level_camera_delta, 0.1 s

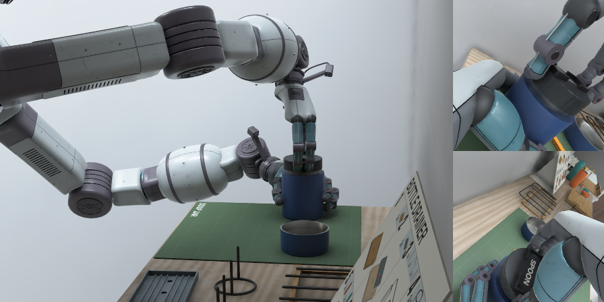R 162 370 1642, 1 100 0, 1 0 -100, 78, tips 21 7 153, 30 107 154, 5 105 154. L 162 465 1634, -7 33 -94, -100 2 8, 84, tips 26 -6 153, 32 -109 154, 7 -112 154. Base. Camera 505, 0 21 98, 100 2 0

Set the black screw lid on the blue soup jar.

R503502501499495500488t500499500i501500500m501501500 L499509498500500501485t498460495i498527498m499514499 B500500500
